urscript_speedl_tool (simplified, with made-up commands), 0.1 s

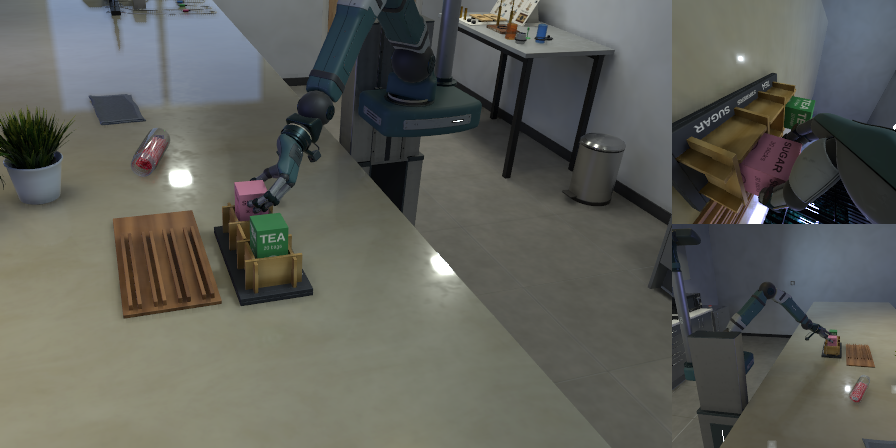R -136 601 1196, -77 59 -23, 30 2 -95, 54, tips 15 11 124, 24 79 125, 6 79 125. Base. Camera 1712, 2 48 88, 100 -5 0

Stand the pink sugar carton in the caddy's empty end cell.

speedl(in_tool([0.000, 0.000, 0.000, 0.00, 0.00, 0.00]), a=5)
rq_move(95)
set_thumb([0.000, -0.020, 0.001])
set_index([0.000, 0.024, 0.000])
set_middle([-0.003, 0.023, 0.001])
set_base([0.000, 0.000, 0.00])
